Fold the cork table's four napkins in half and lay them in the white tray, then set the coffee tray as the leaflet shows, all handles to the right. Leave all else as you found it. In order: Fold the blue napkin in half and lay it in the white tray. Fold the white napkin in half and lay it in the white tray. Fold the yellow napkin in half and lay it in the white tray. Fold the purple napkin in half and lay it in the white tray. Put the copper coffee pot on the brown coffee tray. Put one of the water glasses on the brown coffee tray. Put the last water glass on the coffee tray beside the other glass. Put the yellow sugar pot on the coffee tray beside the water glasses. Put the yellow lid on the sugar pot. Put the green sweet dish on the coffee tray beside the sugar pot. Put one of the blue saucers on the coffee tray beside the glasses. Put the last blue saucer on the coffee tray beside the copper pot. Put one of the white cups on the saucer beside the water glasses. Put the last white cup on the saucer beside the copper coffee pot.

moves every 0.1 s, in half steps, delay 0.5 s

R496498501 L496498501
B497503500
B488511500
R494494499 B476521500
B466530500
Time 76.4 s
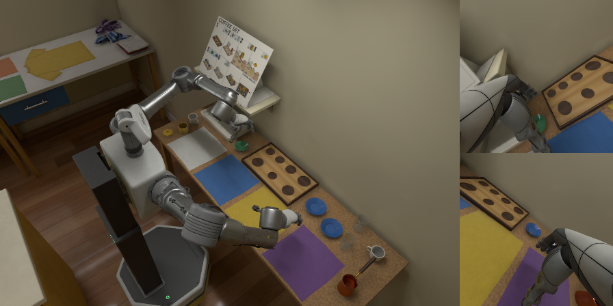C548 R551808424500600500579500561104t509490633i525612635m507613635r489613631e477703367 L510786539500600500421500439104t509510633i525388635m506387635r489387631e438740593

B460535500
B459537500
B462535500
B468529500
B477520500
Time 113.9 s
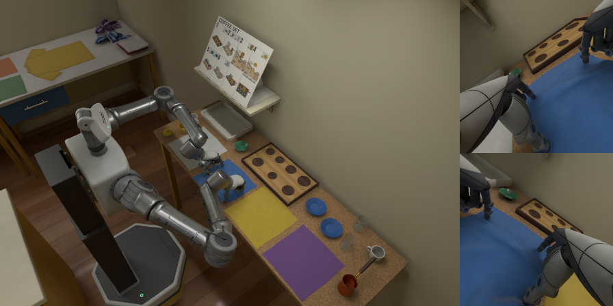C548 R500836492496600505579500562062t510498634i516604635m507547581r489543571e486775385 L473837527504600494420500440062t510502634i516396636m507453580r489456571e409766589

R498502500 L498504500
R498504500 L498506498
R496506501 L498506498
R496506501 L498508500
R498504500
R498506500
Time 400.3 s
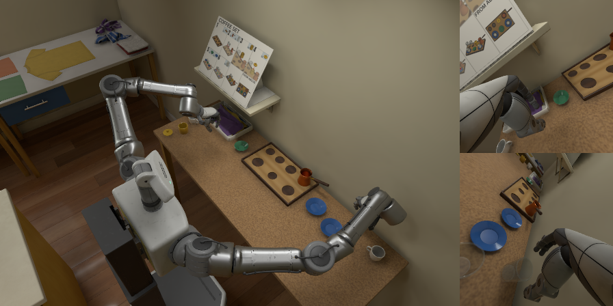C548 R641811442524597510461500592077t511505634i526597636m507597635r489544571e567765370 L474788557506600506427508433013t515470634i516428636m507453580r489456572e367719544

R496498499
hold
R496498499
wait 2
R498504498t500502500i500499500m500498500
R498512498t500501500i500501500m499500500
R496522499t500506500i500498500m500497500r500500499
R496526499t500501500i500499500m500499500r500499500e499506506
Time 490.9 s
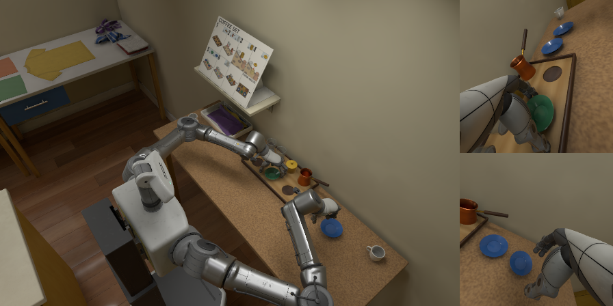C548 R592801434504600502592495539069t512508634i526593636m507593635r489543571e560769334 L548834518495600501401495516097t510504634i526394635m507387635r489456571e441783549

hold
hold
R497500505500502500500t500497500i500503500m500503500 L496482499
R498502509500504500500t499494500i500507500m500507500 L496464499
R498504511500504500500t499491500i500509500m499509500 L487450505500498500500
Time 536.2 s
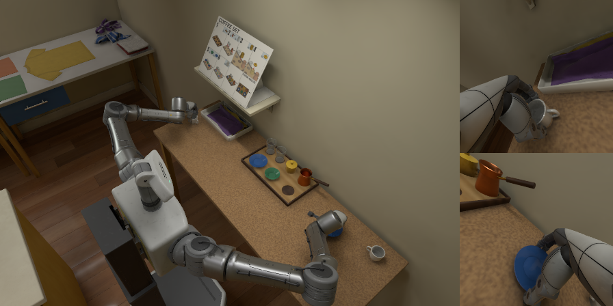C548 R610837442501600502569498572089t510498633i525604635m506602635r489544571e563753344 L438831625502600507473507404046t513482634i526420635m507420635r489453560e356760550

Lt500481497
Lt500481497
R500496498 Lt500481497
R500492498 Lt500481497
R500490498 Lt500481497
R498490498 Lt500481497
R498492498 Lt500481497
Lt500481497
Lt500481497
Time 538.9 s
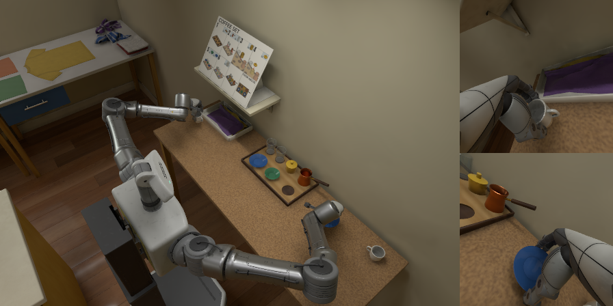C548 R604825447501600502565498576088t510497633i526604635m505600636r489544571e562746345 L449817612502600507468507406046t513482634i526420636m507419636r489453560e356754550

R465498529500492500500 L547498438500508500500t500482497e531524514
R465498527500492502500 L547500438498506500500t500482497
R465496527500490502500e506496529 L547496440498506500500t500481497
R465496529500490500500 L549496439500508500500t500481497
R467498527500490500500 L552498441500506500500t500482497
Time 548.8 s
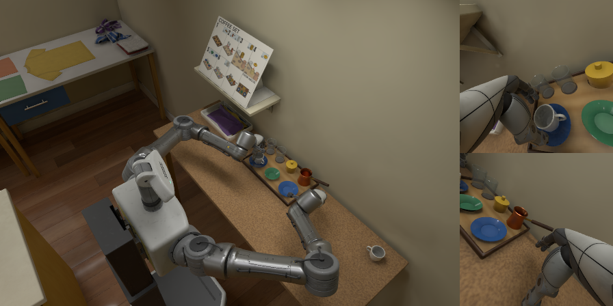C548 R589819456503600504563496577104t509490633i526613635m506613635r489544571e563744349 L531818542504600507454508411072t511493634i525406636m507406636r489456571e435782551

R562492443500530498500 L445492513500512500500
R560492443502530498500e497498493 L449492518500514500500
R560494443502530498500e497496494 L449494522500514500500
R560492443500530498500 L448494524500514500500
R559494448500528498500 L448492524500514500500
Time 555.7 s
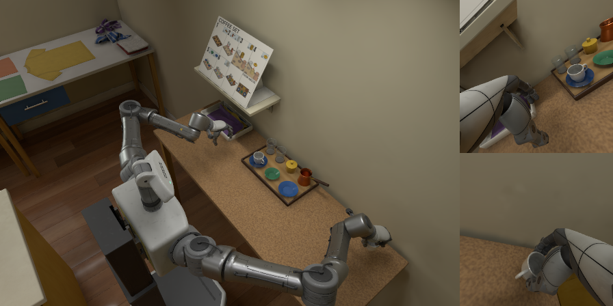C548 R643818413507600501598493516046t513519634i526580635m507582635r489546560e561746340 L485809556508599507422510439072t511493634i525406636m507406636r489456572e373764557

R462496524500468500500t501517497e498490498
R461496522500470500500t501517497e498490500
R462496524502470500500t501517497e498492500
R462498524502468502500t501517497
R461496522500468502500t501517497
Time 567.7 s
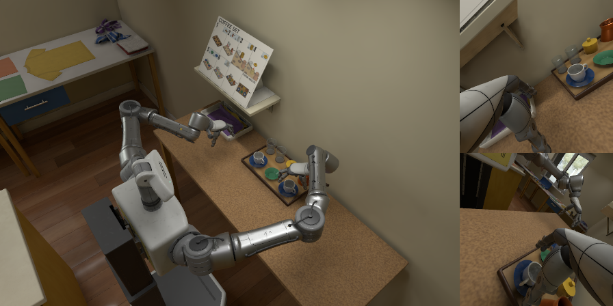C548 R569813484495600503411494545104t509490633i526613635m507613636r489543571e564755397 L485809557508599507422510439104t509510633i526388635m507387635r489456572e373764557

R509492453500530500500
R510492455500530500500
R507492454500530502500
R507492452500528502500e489480445
R507492452500528500500
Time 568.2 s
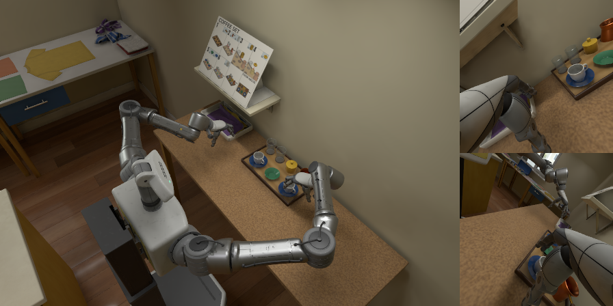C548 R571809468495600505427493568104t509490633i526613635m507613636r489543571e567749372 L485809557508599507422510439104t509510633i526388635m507387635r489456572e373764557

R507490454500530500500
R509492453500530500500
R509492453500530500500
R509492453500530500500
R507492454500530500500
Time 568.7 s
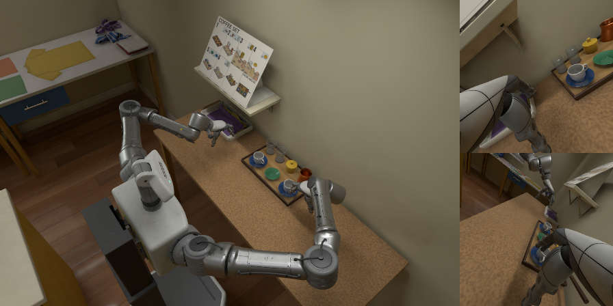C548 R574808456496600506449493586104t509490633i526613635m507613636r489543571e564744354 L485809557508599507422510439104t509510633i526388635m507387635r489456572e373764557

R506492456500526500500
R505494462500524500500
R504494471500520498500
R504496477500514498500
R501496485500508500500
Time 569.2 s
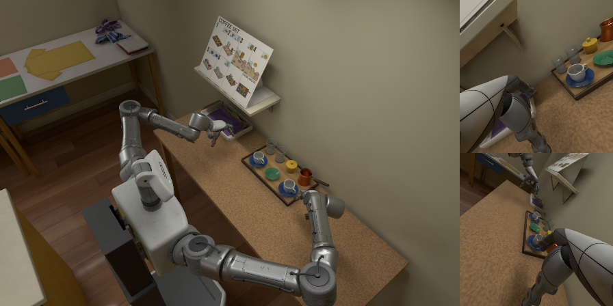C548 R577806444498600507476493597104t509490633i526613635m507613636r489543571e558738338 L485809556508599507422510439104t509510633i526388635m507387635r489456572e373764557

hold
hold
hold
hold
hold
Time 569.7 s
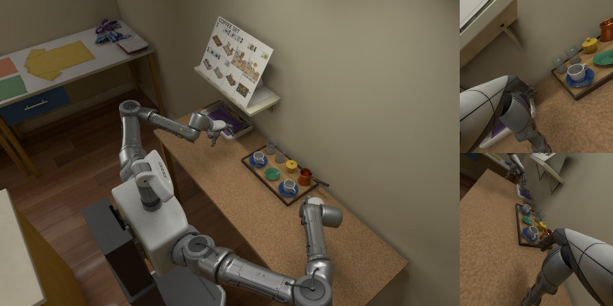C548 R578805436500600507494493600104t509490633i526613635m507613636r489543571e553736328 L485809556508599507422510439104t509510633i526388635m507387635r489456572e373764557

hold
hold
hold
hold
hold
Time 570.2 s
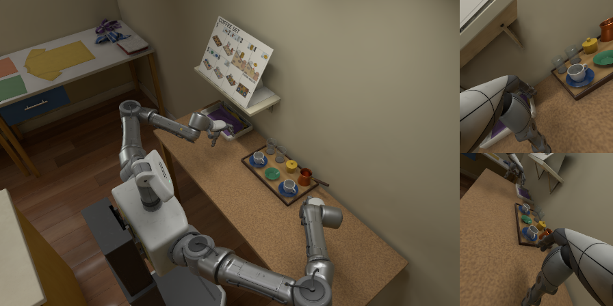C548 R578805435499600507495493600104t509490633i526613635m507613636r489543571e552736327 L485809556508599507422510439104t509510633i526388635m507387635r489456572e373764557

hold
hold
hold
hold
hold
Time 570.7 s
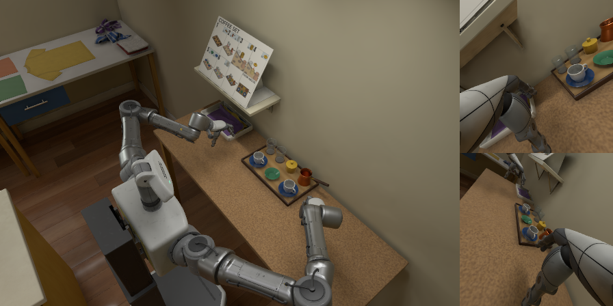C548 R578805435499600507495493600104t509490633i526613635m507613636r489543571e552736327 L485809556508599507422510439104t509510633i526388635m507387635r489456572e373764557

done
